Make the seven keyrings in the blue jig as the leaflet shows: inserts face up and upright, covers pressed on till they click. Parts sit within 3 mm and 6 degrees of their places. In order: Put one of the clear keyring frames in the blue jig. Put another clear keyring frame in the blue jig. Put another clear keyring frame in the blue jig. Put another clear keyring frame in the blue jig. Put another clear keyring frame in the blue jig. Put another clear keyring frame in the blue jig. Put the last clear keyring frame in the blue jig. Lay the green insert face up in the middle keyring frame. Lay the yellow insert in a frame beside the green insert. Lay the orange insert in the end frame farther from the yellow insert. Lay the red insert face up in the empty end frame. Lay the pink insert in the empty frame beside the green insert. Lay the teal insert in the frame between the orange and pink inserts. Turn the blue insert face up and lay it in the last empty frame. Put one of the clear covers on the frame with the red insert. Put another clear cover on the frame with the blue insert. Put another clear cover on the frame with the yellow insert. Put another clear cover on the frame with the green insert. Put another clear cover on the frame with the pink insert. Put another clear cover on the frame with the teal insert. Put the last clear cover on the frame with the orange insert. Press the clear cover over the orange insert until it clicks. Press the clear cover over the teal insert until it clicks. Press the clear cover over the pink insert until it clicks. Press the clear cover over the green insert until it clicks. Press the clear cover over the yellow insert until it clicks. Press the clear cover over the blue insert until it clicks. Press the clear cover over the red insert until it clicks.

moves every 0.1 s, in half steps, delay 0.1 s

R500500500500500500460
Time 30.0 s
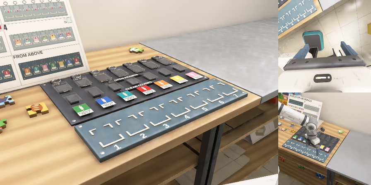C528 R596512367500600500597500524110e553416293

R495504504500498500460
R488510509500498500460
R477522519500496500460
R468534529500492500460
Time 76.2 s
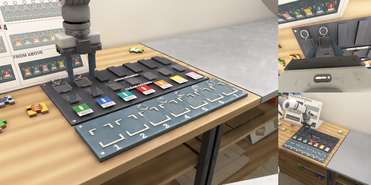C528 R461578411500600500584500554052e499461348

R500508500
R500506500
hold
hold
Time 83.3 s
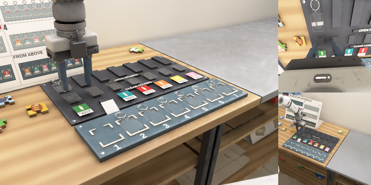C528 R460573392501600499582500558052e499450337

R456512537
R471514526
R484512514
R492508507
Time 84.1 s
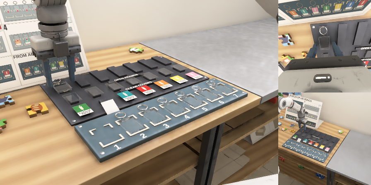C528 R449577402500600499582500558052e493460343

R500504500
R500508500
R500512500
R500510500
R500508500
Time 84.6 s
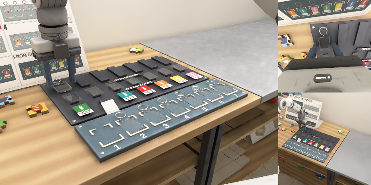C528 R449579402500600499582500558052e492462343

R500506500
hold
hold
hold
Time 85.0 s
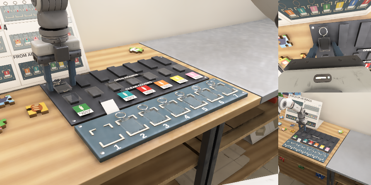C528 R449580402500600499582500558052e492462343

R500500500500500500486
hold
hold
hold
hold
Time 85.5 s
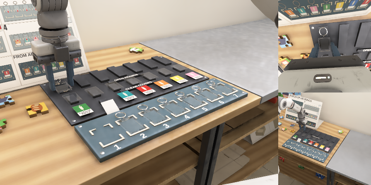C528 R449580402500600499582500558040e492462343

hold
R501486497500500500497
R503472497
R512464485
R521466471
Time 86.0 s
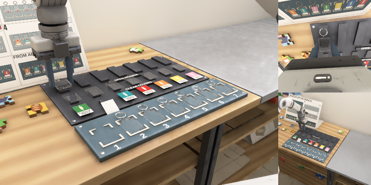C528 R449576401500600499582500558040e493460343

R535474451502500499500
R549484435
R558494421502500499500
R563500415502500499500
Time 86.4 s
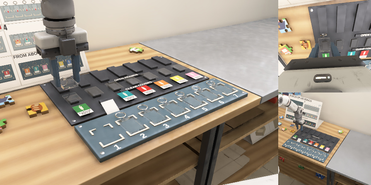C528 R458571390500600501582499558040e497450336

R564502413502500499500
R565504415502500499500
R561506418
R557510424
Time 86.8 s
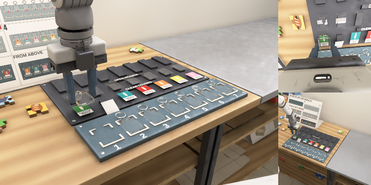C528 R471572371500600503582498558040e503439327

R548512433499500498500
R541512442
R534512453
R527512463
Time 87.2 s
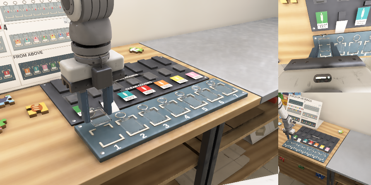C528 R480575357501600503582498558040e506434322

R521514471
R516514479
R510508488
R507504491
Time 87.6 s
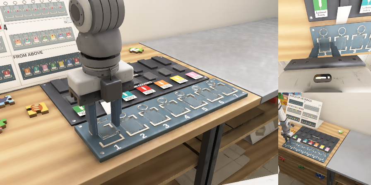C528 R484577352501600503582498558040e507433321

hold
hold
R500500500
hold
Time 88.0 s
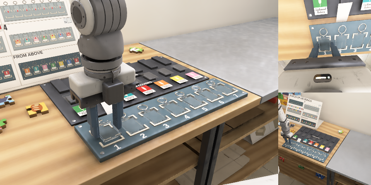C528 R485578351501600502582498558040e507433321

hold
R500504500
R500508500
R500508500
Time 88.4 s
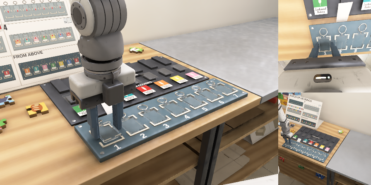C528 R485578351501600502582498558040e507433321

R500504500
R499502496
R498502494
R500504496496500501500
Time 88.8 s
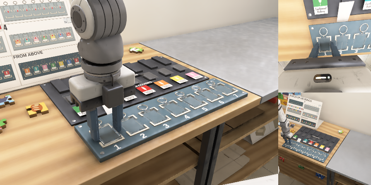C528 R485579351501600502582498558040e506434322

R501504497494500502500
R499504498494500502500
hold
hold
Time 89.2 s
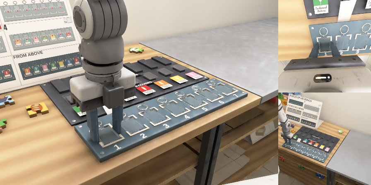C528 R485580351500600499582501558040e506435323

hold
R500500500
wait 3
R500500500500500500506
hold
hold
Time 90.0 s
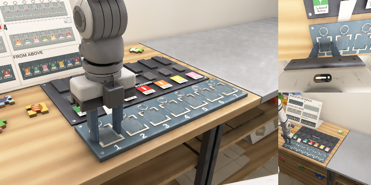C528 R485580351500600499582500558041e506435323

hold
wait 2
R500488500
R499478503
R487472517
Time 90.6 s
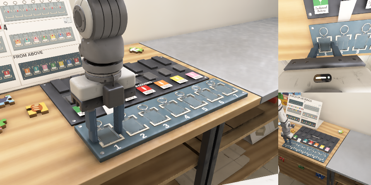C528 R485579351500600499582501558046e506434322

R473474537
R456484561
R447496575
R446504573
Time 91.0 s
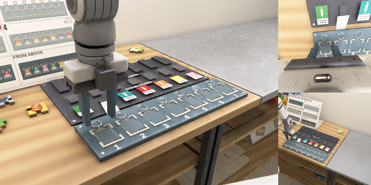C528 R480574358500600499582501558046e507434322

R454508561502500499500
R467510544
R477512530
R487512517
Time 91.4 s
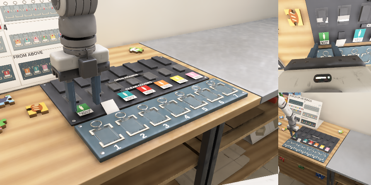C528 R470576371501600500582500558046e502441329

R495508508
hold
hold
R500500500
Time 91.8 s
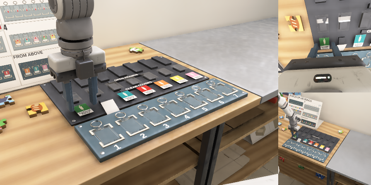C528 R468578374500600500582500558046e501443331

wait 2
R500504500
R500508500
R500510500
R500510500
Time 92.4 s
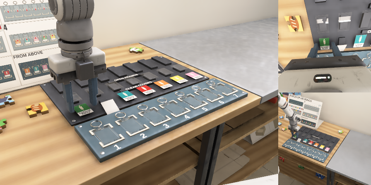C528 R468579374500600500582500558046e500443331

R500508500
R500504500
hold
hold
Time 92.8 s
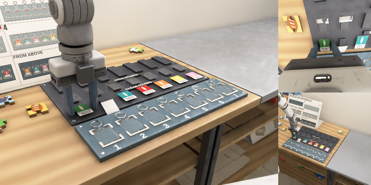C528 R468580374500600500582500558046e500444332

R500500500500500500487
hold
hold
hold
hold
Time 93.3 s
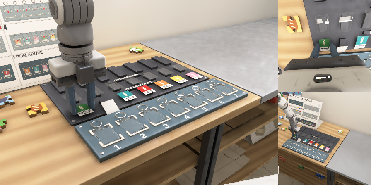C528 R468580374500600500582500558034e500444332

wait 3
R502492499
R504482499
R513470500
R529466502
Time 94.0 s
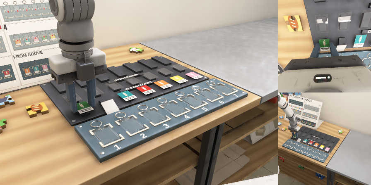C528 R469578374500600500582500558034e501443331

R557476505
R583488506
R595496508
R596498507501500497500
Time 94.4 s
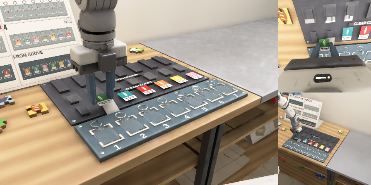C528 R482574375500600500582500558034e508438330

R596498507
R596500505
R596500507
R595502508
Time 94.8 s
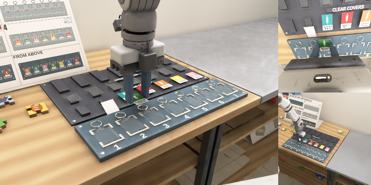C528 R503573376501600500582499558034e519435331

R583506506
R568510505501500497500
R548514504
R532518501
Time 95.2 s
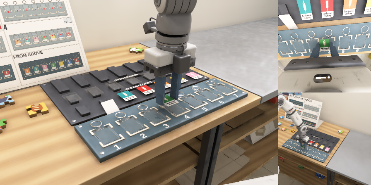C528 R520575377501600501582499558034e528434333

R518514502
R509508501
hold
hold
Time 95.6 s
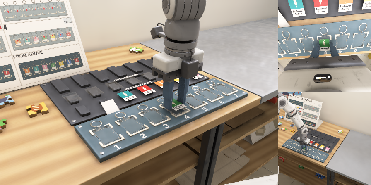C528 R523578377502600501582498558034e530435335

hold
R500502500
R500506500
R500506500
R500504500
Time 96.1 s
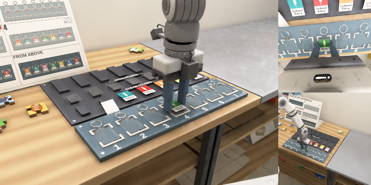C528 R523578377502600501582498558034e530436336

R500502500
hold
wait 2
R500500500500500500510
hold
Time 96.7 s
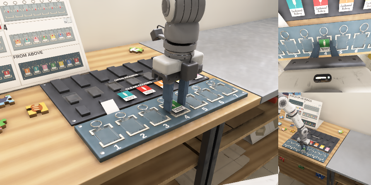C528 R523579377502600501582498558034e530436336

hold
hold
hold
hold
R500488500
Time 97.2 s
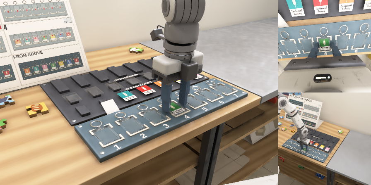C528 R523579377502600501582498558044e530436336

R501478504
R505474526
R510478552
R516488579498500501500
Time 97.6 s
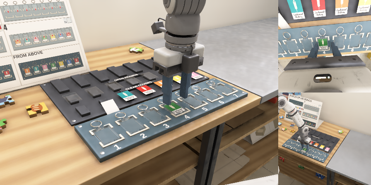C528 R524575381502600501582498558044e531435335

R519496599
R520500608
R521500605501500502500
R520502595501500502500
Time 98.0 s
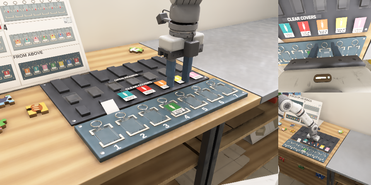C528 R529574404501600500582500558044e535443345

R516508579
R511514558500500500500
R507516538
R504512522
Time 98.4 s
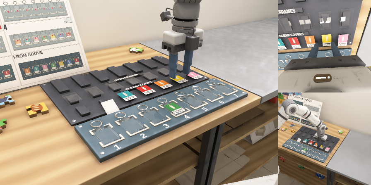C528 R532576417500600499582500558044e536449351

R502508510
R501504502
hold
hold
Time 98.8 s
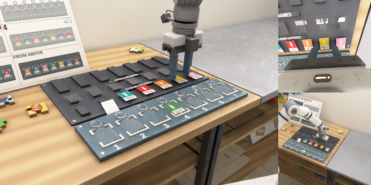C528 R532578419500600500582500558044e537452354

R500504500
R500508500
R500510500
R500510500
R500508500
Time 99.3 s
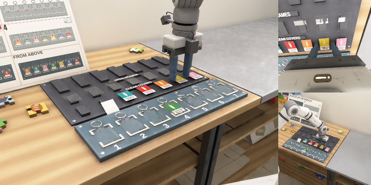C528 R532579419500600500582500558044e537453354

R500504500
hold
R499500498
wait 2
R500500500500500500489
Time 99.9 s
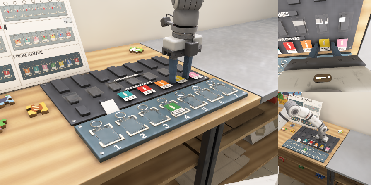C528 R532580419500600500582500558044e537454355

hold
hold
hold
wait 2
R500492500
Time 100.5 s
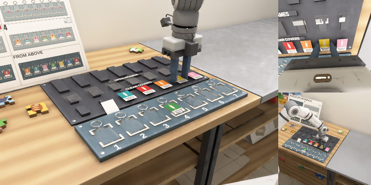C528 R532580419500600500582500558034e537454355

R501482497
R503474484
R503470469
R507478444
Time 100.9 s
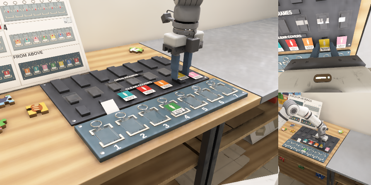C528 R532577417500600500582500558034e537451353

R510490422
R513496412501500497500
R513500412
R512504421
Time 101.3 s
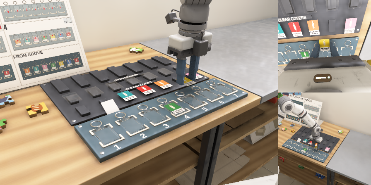C528 R534574401501600501582499558034e537442345

R510508435
R506512453
R503514467
R502510482
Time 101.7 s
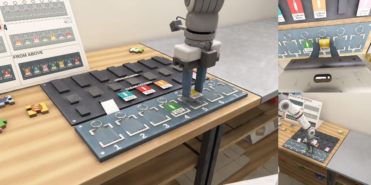C528 R536576388501600501582498558034e538438339

R501506491
hold
hold
R500500500
hold
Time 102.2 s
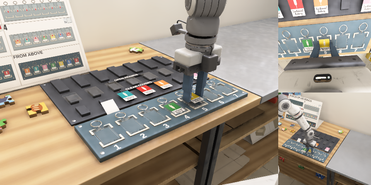C528 R536578386501600500582499558034e538438339

hold
R500502500
R500506500
R500506500
R500504500
hold
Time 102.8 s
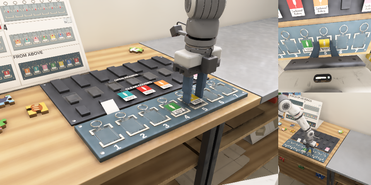C528 R536579386501600500582499558034e538438340

hold
hold
R500500500500500500510
hold
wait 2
